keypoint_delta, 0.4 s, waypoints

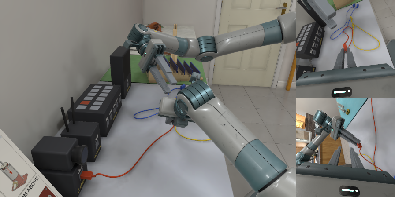R 72 328 763, 42 51 -75, -38 85 36, 36. L 76 429 703, -14 67 73, 98 21 -1, 11. Base. Camera 533, 0 44 90, 100 0 0

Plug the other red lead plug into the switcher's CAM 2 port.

R529535449500498500500499499 L537482431489467525513463529 B500500500
